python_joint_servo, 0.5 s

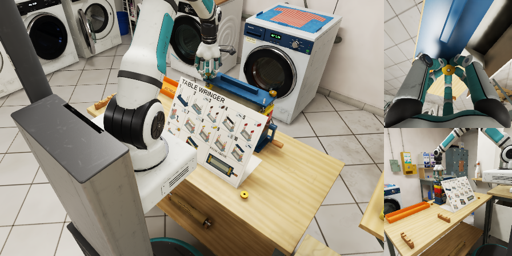R joints -21 36 92 0 52 -130, 607 210 261, 0 0 -100, -87 49 0, 23, tips 0 -17 145, 18 -6 146, 12 16 145, -11 17 145, -18 -5 145. Torso joints 817. Base. Camera -221 -429 879, 56 50 -67, 66 -75 -1
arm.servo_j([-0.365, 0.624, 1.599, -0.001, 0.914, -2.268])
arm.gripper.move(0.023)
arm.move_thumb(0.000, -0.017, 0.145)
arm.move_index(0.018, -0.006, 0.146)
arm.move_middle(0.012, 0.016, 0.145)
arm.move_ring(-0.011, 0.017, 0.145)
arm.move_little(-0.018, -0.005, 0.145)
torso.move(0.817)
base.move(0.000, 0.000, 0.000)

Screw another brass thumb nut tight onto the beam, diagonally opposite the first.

arm.servo_j([-0.364, 0.626, 1.598, 0.005, 0.914, -1.228])
arm.gripper.move(0.008)
arm.move_thumb(0.000, 0.000, 0.134)
arm.move_index(-0.007, 0.007, 0.128)
arm.move_middle(-0.004, -0.007, 0.126)
arm.move_ring(0.007, -0.005, 0.127)
arm.move_little(0.010, -0.001, 0.126)
